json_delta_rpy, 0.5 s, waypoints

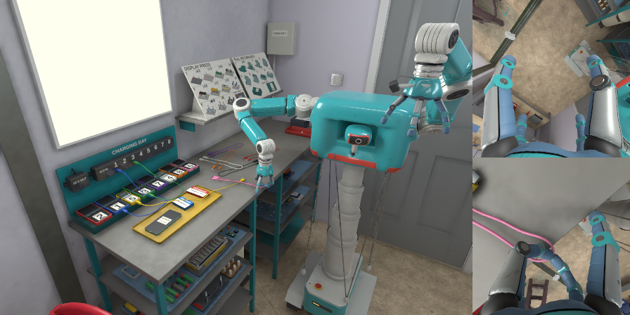R 319 -343 6, 0 -1 -100, 0 100 -1, 0, tips 0 -5 112, 76 0 122, 0 7 112, -76 0 122. L 538 218 488, 0 -1 -100, 0 -100 1, 126, tips 0 73 123, 73 0 123, 0 -73 123, -73 0 123. Base. Camera 1412 236 741, -75 -51 -42, -56 83 -2

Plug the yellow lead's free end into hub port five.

{"right": {"position": {"x": -0.3, "y": -0.5, "z": -0.1}, "grip": 0.18, "thumb": {"thumb_x": 0.0, "thumb_y": -12.6, "thumb_z": -0.9}, "index": {"index_x": 20.0, "index_y": 0.0, "index_z": -13.1}, "middle": {"middle_x": 0.0, "middle_y": 12.1, "middle_z": -0.9}, "ring": {"ring_x": -18.7, "ring_y": 0.0, "ring_z": -11.8}}, "left": {"position": {"x": 0.0, "y": -0.1, "z": 0.0}, "middle": {"middle_x": 0.0, "middle_y": -0.1, "middle_z": 0.0}}, "base": {"forward": -0.1, "left": 0.0, "turn_left": 0.0}}
